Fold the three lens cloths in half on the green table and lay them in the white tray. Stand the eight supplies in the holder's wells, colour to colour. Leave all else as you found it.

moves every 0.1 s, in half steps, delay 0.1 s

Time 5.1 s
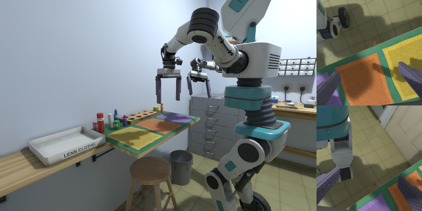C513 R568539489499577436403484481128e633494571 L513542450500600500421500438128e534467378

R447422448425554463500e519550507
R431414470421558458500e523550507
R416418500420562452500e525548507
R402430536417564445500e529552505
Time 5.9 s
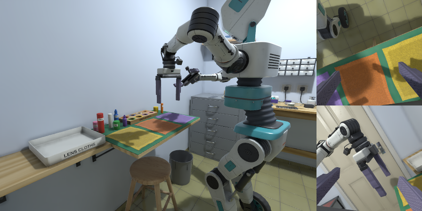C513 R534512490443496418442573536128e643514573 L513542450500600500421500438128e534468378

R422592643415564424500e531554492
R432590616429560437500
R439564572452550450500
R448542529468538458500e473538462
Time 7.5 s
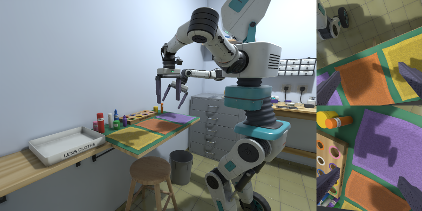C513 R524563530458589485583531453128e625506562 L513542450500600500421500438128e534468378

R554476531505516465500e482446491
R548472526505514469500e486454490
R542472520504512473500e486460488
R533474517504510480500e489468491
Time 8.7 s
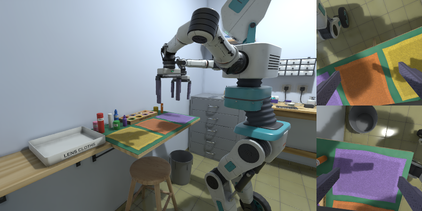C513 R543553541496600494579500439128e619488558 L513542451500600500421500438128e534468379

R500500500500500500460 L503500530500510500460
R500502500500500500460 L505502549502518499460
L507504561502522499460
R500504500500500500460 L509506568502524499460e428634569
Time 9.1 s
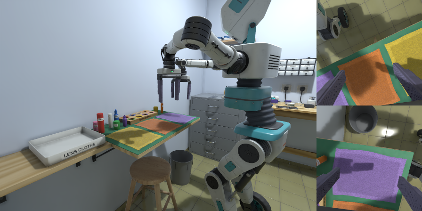C513 R543553541496600494579500439125e619488558 L514543457500600501417500445094e528474382

R499504498500500500460 L509510573502526499469e436650590
R499506498500500500467 L509512575503528501500e454616599
R500508500 L511512579501532502500e464570598
R500508500 L512514578501534502500e472536584
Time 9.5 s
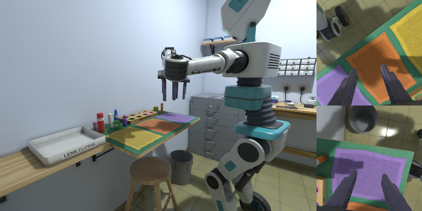C513 R542554540496600494579500439052e619488558 L516544472501600502408501462052e514502400

R500508500 L511516574502534499500e480516574
R500510500 L509518568504532499500e485504559
R500510500 L508520565504532501500e489498550
R500512500 L509522560504532501500e491494545
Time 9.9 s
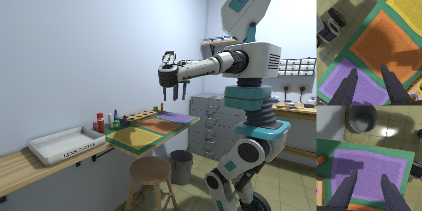C513 R542556540496600494579500439052e619489558 L518548490501600502401501489052e509507420

R499512498 L508524556502532499500e493496542
R499514498 L506526553502532499500e494496542
R500516500 L507528548504530501500e498502532
R500516500 L505528542504530501500
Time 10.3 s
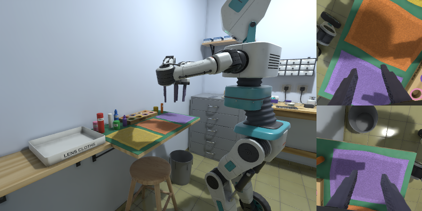C513 R542559540496600494579500439052e619490558 L520553501502600503401502511052e508507427

R500516500 L505528536503532501500
R500518500 L504530532503532501500
R500518500 L505530528502532499500
R500520500 L503532522504532499500
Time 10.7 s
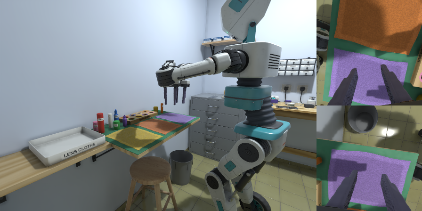C513 R542562540496600494579500439052e619492558 L521559509502600504406501534052e508509434

R500522500 L504532518504532499500
R500522500 L501532510503528501500
R500522500 L500532506503524501500
R500528500 L501536502502516499500
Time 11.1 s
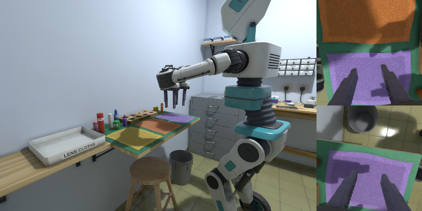C513 R542567540496600494579500439052e619495558 L521566513504600505417500555052e509512436

R499536498 L500540500
R499544498 L500546500
R500552500 L500552500
R501552502 L500550500
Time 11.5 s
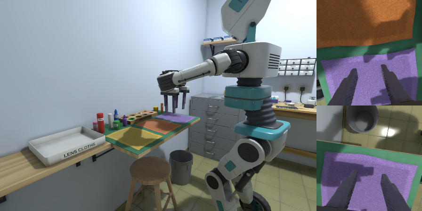C513 R542575540496600494579500439052e619499557 L521575513505600506421500561052e510515435

R500546500 L500542500
R499534498 L500532500
R500524500 L500522500
R500514500 L500514500
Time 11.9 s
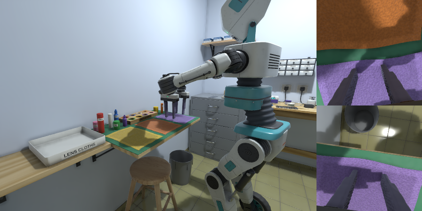C513 R542585540496600494579500439052e618505555 L521585513505600506421500561052e511519435

hold
hold
R501502502 L500502500
R501504502 L500504500
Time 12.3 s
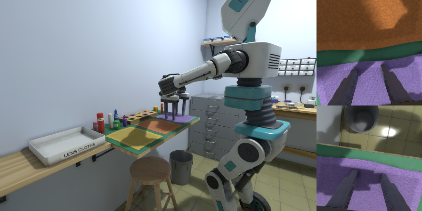C513 R542586540496600494579500439052e618506555 L521587513504600506421500561052e511519435

R500506500 L500506500
R500506500 L500506500
R500506500 L500506500
R500508500 L500508500
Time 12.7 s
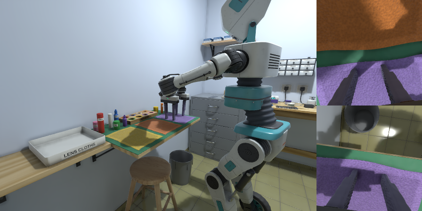C513 R542587540496600494579500439052e618506555 L521587513504600506421500561052e511519435

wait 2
R500506500500500500490 L500506500500500500490
R500504500500500500490 L500504500500500500490
R500504500500500500490 L500504500500500500490
hold
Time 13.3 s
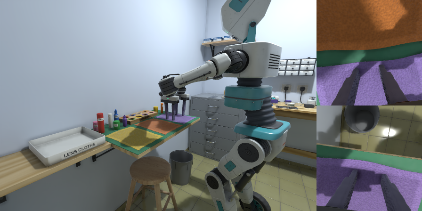C513 R542587540496600495579500439044e618506555 L521587513504600506421500561042e511519435

R500504500
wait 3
R500504500500500500492 L500504500500500500493
hold
hold
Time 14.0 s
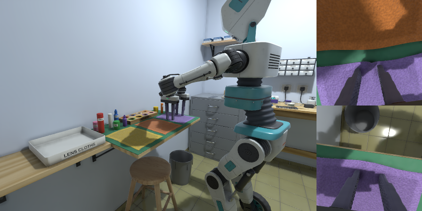C513 R543587540496600495579500439042e618506555 L521587513504600506421500561036e511519435

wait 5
R500504500500500500492 L499504498500500500490
L499504498500500500490
L500504500500500500490
hold
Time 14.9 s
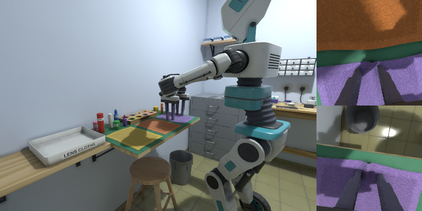C513 R543587540496600495579500439035e618506555 L521587513504600506421499561036e511519435

hold
hold
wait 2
R500504500500500500490 L499504498499500498492
R500504500500500500490
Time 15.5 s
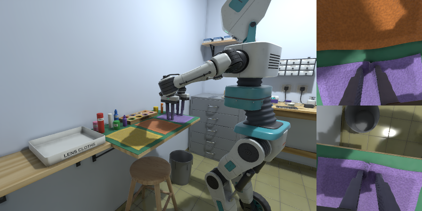C513 R542587540495600495579501439028e618506555 L522587513504600506421499561026e511519435

R500504500500500500490
hold
hold
hold
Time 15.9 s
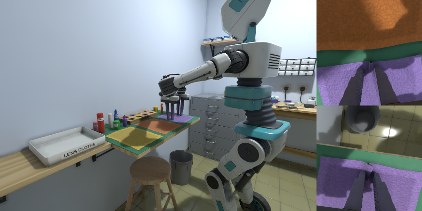C513 R542587540495600495579501439018e618506555 L522587514505600506421500561026e511519435

hold
hold
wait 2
R503504501499498498493 L499504498498502501493
hold
